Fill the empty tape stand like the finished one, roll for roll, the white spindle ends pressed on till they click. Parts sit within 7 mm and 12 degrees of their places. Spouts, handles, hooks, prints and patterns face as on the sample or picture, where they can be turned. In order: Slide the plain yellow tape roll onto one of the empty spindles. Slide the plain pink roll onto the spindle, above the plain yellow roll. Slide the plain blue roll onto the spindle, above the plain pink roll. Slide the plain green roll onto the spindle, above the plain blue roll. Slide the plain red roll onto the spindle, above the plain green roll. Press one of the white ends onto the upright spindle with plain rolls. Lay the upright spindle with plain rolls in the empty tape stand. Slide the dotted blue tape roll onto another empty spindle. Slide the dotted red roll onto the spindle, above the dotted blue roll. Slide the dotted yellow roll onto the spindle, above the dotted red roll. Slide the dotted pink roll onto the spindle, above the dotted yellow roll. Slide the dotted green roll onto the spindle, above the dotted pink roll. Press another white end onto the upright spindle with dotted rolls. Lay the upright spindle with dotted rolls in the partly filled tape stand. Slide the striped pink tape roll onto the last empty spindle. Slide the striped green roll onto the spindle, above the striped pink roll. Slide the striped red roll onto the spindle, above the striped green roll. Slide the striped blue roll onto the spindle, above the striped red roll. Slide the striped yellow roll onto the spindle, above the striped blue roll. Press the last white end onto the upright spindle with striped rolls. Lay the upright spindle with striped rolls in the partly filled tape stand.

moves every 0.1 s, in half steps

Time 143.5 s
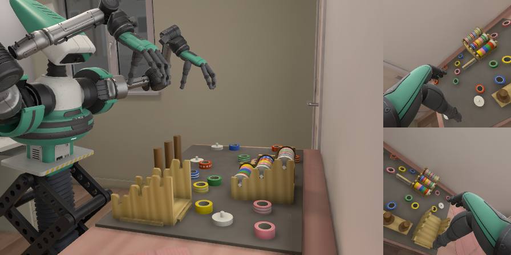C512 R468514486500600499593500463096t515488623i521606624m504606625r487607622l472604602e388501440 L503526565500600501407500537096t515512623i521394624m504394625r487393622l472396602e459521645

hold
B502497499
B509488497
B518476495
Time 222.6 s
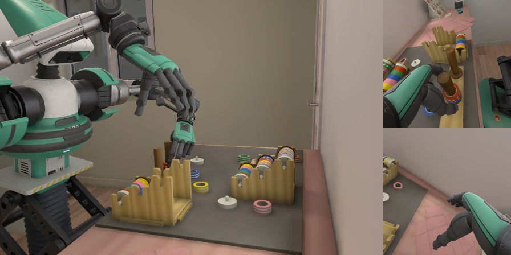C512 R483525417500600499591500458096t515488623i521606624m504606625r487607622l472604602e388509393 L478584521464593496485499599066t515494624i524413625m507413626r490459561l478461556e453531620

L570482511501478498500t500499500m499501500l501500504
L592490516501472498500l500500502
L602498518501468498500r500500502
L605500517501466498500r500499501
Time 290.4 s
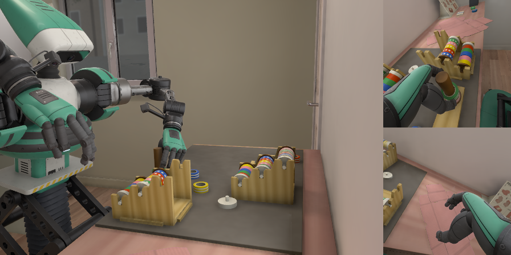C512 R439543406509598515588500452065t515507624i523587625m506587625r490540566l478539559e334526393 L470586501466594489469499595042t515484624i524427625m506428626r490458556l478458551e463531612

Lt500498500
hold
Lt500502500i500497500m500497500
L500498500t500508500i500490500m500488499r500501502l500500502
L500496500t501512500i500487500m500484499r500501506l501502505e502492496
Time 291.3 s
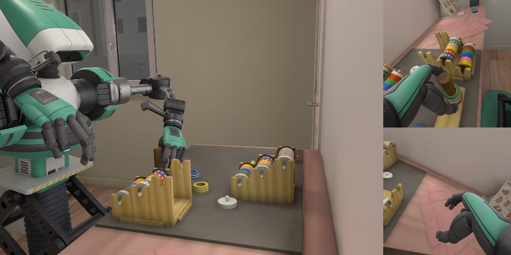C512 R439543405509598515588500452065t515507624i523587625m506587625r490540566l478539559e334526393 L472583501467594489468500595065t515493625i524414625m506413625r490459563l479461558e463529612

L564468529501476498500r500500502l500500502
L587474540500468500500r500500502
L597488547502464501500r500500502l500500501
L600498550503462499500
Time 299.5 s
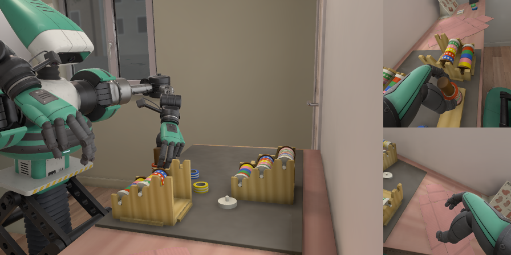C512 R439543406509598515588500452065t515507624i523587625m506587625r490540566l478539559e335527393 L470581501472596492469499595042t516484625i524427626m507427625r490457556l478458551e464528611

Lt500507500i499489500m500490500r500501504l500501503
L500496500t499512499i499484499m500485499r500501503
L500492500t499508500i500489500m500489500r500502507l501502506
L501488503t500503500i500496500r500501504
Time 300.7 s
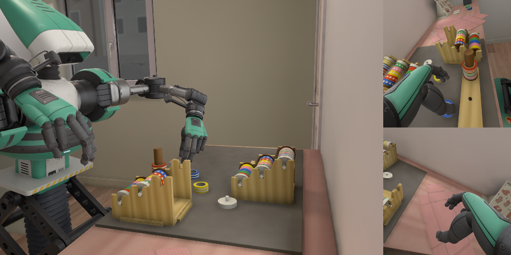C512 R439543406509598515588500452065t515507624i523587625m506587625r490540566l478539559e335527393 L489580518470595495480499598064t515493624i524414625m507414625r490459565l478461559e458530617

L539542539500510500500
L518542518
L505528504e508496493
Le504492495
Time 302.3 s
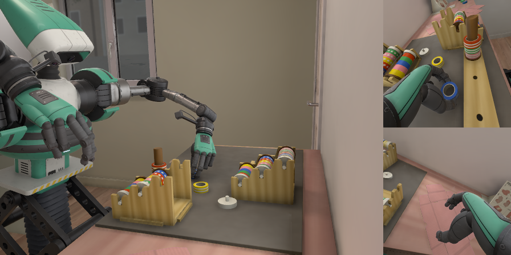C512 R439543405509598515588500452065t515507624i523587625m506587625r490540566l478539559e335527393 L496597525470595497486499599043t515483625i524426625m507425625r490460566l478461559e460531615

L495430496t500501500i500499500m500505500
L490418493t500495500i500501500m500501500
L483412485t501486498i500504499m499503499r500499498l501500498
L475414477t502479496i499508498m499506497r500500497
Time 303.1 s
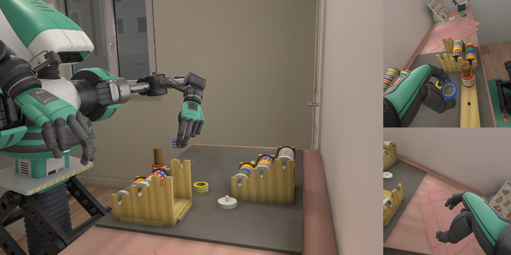C512 R439543406509598515588500452065t515507624i523587625m506587625r490540566l478539559e335527393 L485565515470595497486499599038t515481624i524428626m506428625r490460561l479461556e460527615

L431464436i499509498r500500497l500500498e526480475
L434470439e525478470
L449488453r500499498l500499498
L467504471500500500500
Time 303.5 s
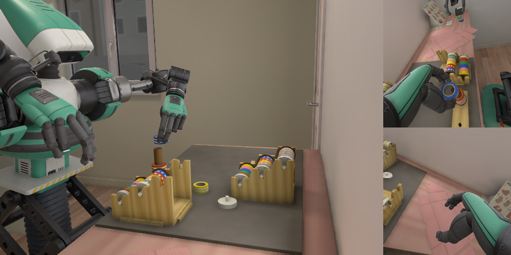C512 R439543405509598515588500452065t515507624i523587625m506587625r490540566l478539559e335526393 L472560503470595497486499599038t515481624i524428626m506428625r491460559l479460553e465523610

L484512488
Lr499499498l500499498
hold
hold
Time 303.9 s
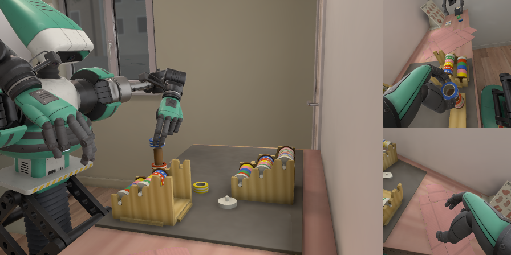C512 R439543406509598515588500452065t515507624i523587625m506587625r490540566l478539559e335526393 L470561501470595497486498599038t515481624i524428626m506428625r490459556l478459551e466523609

L501508498t501487498i499506499m500506499r500499500
L502518496t500496500i500502500m500502500
L501528498t500501500i500499500m500499500r500500501l500500501
L500536500
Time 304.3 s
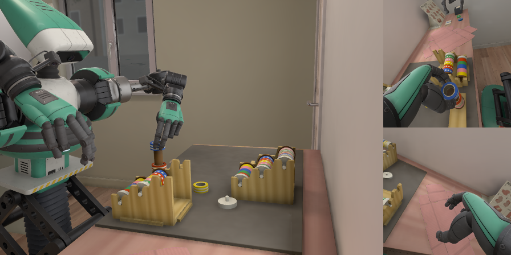C512 R439543406509598515588500452065t515507624i523587625m506587625r490540566l478539559e334526393 L470564501470595497486499599041t515483625i524427626m506427626r490458556l478459551e466524609

L499546502r500501500
L500550500
L500542500
L500530500
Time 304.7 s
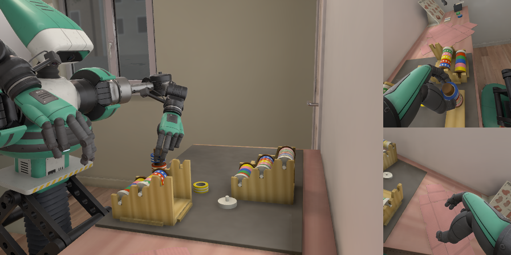C512 R439543406509598515588500452065t515507624i523587625m506587625r490540566l478539559e334526393 L470574501470595497486499599042t515483625i524427626m506426626r490459557l478459552e466527609

L500516500
hold
hold
Lt500498500
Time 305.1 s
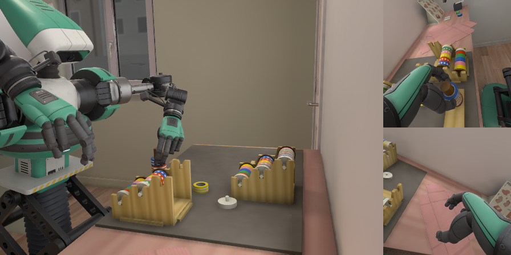C512 R439543406509598515588500452065t515507624i523587625m506587625r490540566l478539559e334526393 L470576501470595497486499599042t515484625i524427626m506426626r490459557l478459552e466527609

Lt501501500i500498500m500498500
L500498500t501507499i500489499m500490499r500500503l501502502
L500496500t500512499i499485499m500485499r500501504l500501503
L500492500t500509500i500490500m500490500l501502504
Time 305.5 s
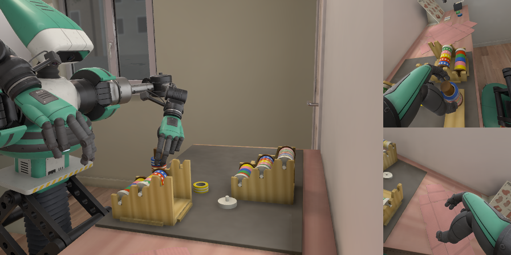C512 R439543406509598515588500452065t515507624i523587625m506587625r490540566l478539559e335526393 L470576501470595497486499599062t515492624i524414625m506415625r490460560l478460554e466527609

L503490499t500504500r500500505l501501505
L519488498r500500504
L538490496t500499500i500501500m500501500r500499503e511490487
L560506491r500500502l500500502
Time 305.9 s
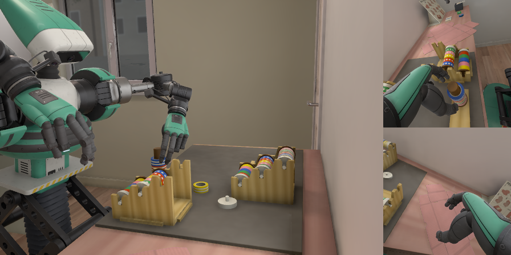C512 R439543406509598515588500452065t515507624i523587625m506587625r490540566l478539559e335526393 L475574500470595497486499599065t515493624i524413625m506413625r490459564l479461558e467526608

L576526485r500500502
L583538480
L585540481
L582540482
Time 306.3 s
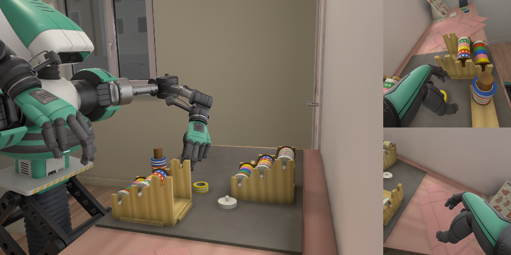C512 R439543405509598515588500452065t515507624i523587625m506587625r490540566l478539559e335527393 L490580497470595497487498599065t515493624i524414625m506414625r490460566l479461560e473528600

L577538484
L555538487e517510468
L530534492e510506480
L510520498
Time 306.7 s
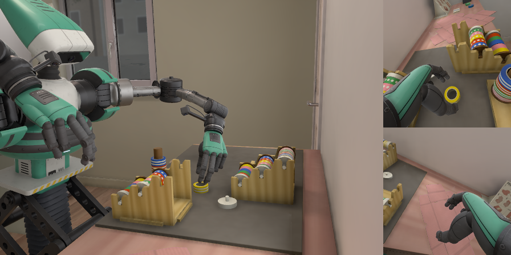C512 R439543405509598515588500452065t515507624i523587625m506587625r490540566l478539559e335527393 L502589494470595497487498599065t515493624i524414625m506414625r490460566l479461560e477531593

hold
hold
L500500500
L500504500t500496500i500503500m500503500
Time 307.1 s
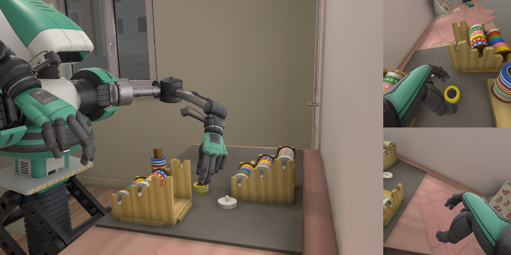C512 R439543406509598515588500452065t515507624i523587625m506587625r490540566l478539559e335526393 L502589494470595497486499599064t515493624i524414625m506414625r490460566l479461560e477531593

L500520500t500494500i500505500m500505500
L499538502i500505500m500505500
L499538502t500495500i500505500m500505500
L500528500t500495500i500505500m500505500
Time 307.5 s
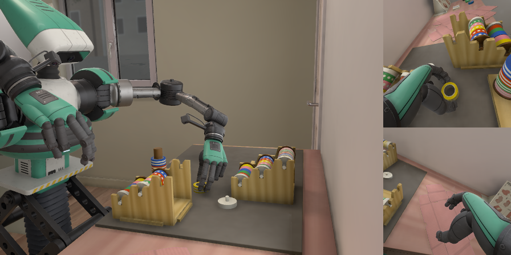C512 R439543406509598515588500452065t515507624i523587625m506587625r490540566l478539559e335526393 L502595494470595497487499599053t516487624i524419625m506419625r490460566l479461560e477533592

L500514500i500505500m500505500
Lt499496500i500505500m500505500
Lt499496500i500505500m500505500
L499498502i500505500m500505500
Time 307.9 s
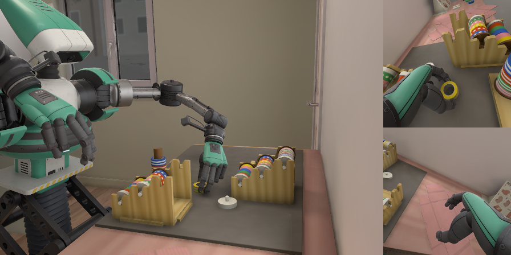C512 R439543405509598515588500452065t515507624i523587625m506587625r490540566l478539559e335526393 L502597494470595497486499599042t515482624i524426626m506425625r490460566l479461560e477534592

L500478500t500501500i500501500m500505500
L498452499i500499500m500502500
L496426500t501492499i499504499m500502499r500500499l500500499e498470508
L492414503t501484497i499508498m500504498r500500497l501500497e495468511
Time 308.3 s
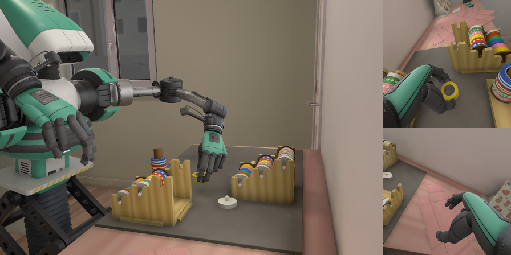C512 R439543406509598515588500452065t515507624i523587625m506587625r490540566l478539559e335527393 L501586494470595497486499599041t515482624i524427625m506427625r490460565l479461559e477531593

L488408503t501479496i499510498m500507497e495470511
L479408503m500508498r500500497l501499497e491468514
L465414508i499510499m500509498r500500497l501500497
L451414510r500500497l500500498
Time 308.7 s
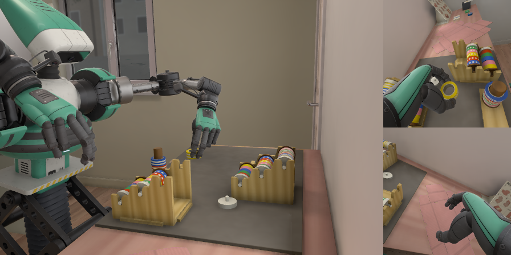C512 R439543405509598515588500452065t515507624i523587625m506587625r490540566l478539559e335526393 L496568495470596497486499599038t514480624i524428626m506427625r490460561l479461555e475525597

L430436515i499510498r500500497l500500498
L414456518
L403472522r500499497l500499498
L406484521
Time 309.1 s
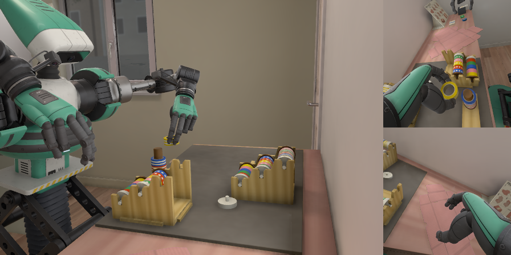C512 R439543406509598515588500452065t515507624i523587625m506587625r490540566l478539559e335526393 L481560498471596497486499599038t514480624i524428625m507427625r490460559l479460553e469523604

L428500516e476500531
L455514510t502482496r499499499l500499499e485498517
L480514504
hold
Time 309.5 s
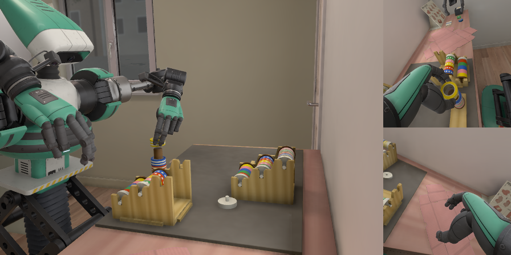C512 R439543405509598515588500452065t515507624i523587625m506587625r490540566l478539559e335526393 L470561501470596497486499599038t514480624i524428625m507427625r490458557l478459552e466523609

L500502500t503482496r500499499l500499499
hold
hold
hold
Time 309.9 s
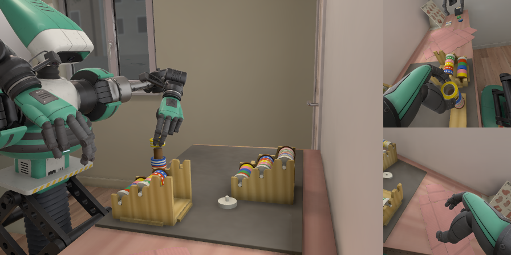C512 R439543406509598515588500452065t515507624i523587625m506587625r490540566l478539559e335526393 L470561501470595497486499599038t515481624i524428625m507428625r490458556l478458551e466523609

L498510499t501491499i499505499m500504499
L498522499t499500500i500501500m500500501
L499532502t500501500i500499500m500499500
L499536502
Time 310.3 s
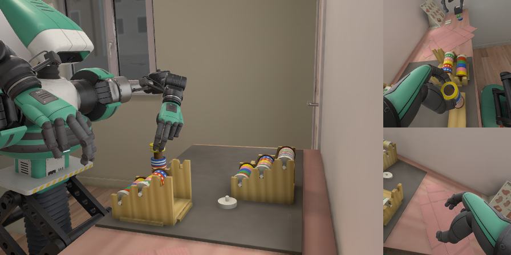C512 R439543406509598515588500452065t515507624i523587625m506587625r490540566l478539559e335526393 L470566501470595497486498599042t515483624i524427626m507426626r490458556l478458551e466524609

L500536500t500498500
L500530500i500501500m500501500
L500518500
Li500502500
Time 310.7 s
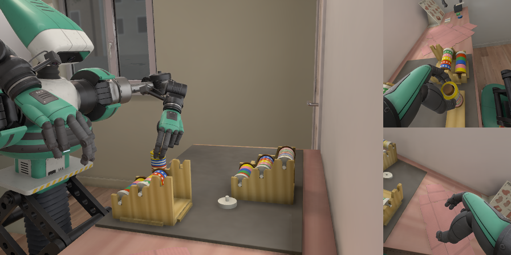C512 R439543406509598515588500452065t515507624i523587625m506587625r490540566l478539559e335526393 L470571501470595497486499599042t515483624i525426626m507426626r490458556l478458551e466526609

Lt500497499m500502499
hold
Lt500500499i500498499m500498499
L500498500t500507500i499490500m500491500r500502502l500501501
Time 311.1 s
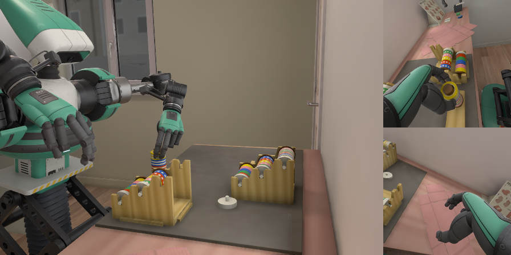C512 R439543406509598515588500452065t515507624i523587625m506587625r490540566l478539559e335526393 L470571501470595497486499599042t515483624i525426625m507426625r490458556l478458551e466526609

L500496500t500514500i499483499m500483499r500502506l501502505
Li499486500m500487500l500501504
L500496500t500506500i500494500m500494500l501502504
L500492500r500500502l501502503
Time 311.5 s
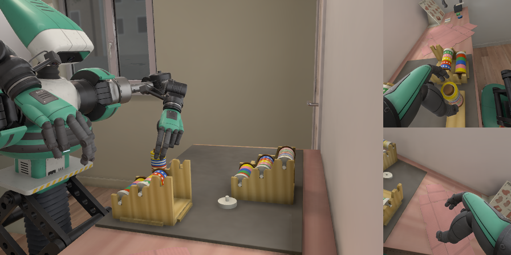C512 R439543406509598515588500452065t515507624i523587625m506587625r490540566l478539559e335526393 L470571501470595497486499599070t515496624i524410625m507411625r490460562l478460556e466526609

L503486499r500500502l501501503
L514472498501500498500r500500502
L532460493500498496500r500500502
L557454479502498492500r500500502l500500501
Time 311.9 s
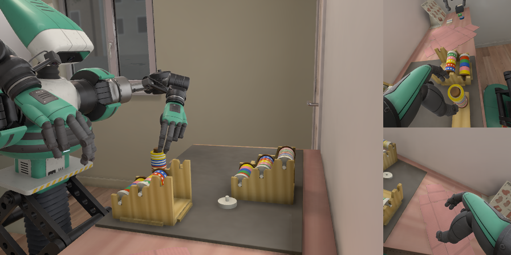C512 R439543406509598515588500452065t515507624i523587625m506587625r490540566l478539559e335526393 L474564500472596497485499599069t515495624i524411625m507411625r490460565l479461558e467524608

L578460462503496490500l500500501e535472450
L589474445502496487500
L588488436502496486500
L585502430502496486500
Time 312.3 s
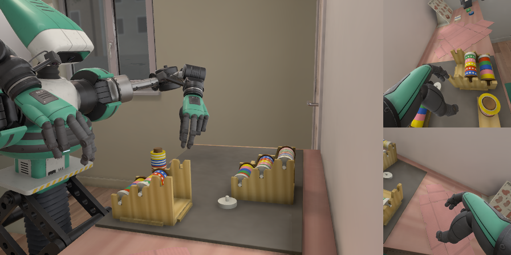C512 R439543405509598515588500452065t515507624i523587625m506587625r490540566l478539559e335526393 L490560490479598498483498599069t515495624i524411625m507411625r490460566l479461559e475520596

L583512429502496486500
L582524431502496483500e530492419
L579536432502496483500
L572552437502496483500
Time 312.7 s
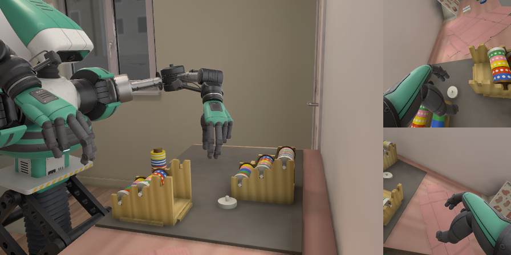C512 R439543406509598515588500452065t515507624i523587625m506587625r490540566l478539559e335526393 L508564476489599500481498598069t515495624i524411625m507411625r490460566l479461559e481519579

L559574446502496486500
L546590460502496487500
L531598473501496489500e508530466
L516586485500496491500
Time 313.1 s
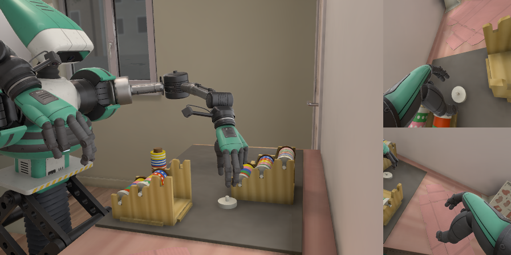C512 R439543405509598515588500452065t515507624i523587625m506587625r490540566l478539559e335526393 L518581467497600502478498598069t515495624i524411625m507411625r490460566l479461559e484524568

L504564495499498493500
L500534500
L499514502
hold
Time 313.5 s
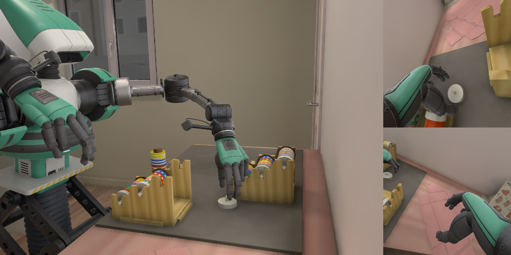C512 R439543406509598515588500452065t515507624i523587625m506587625r490540566l478539559e335526393 L519589466500600501478499597069t515495624i524411625m507411625r490460566l479461559e484527567

hold
L500512500t500495500i500503500m500503500
L500524500t500496500i500501500m500501500
L499532502503500499500t500490500i500504500m500504500r500500499l500500499
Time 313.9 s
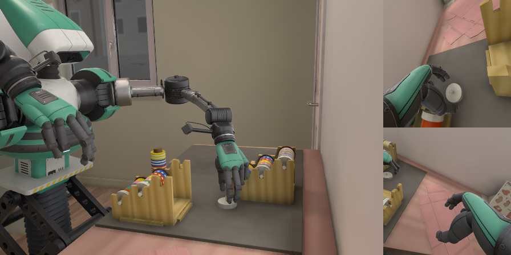C512 R439543406509598515588500452065t515507624i523587625m506587625r490540566l478539559e335526393 L519592466500600501478499597064t515492624i524413625m507413625r490460566l479461559e484529566

L500530500t500498500i500501500m500500501r500500501l501500500
L500530500t500493500i500504500m500504500r500500499
L500526500t500503500i500502500m500501500r500500501l500500501
L500514500i500501500
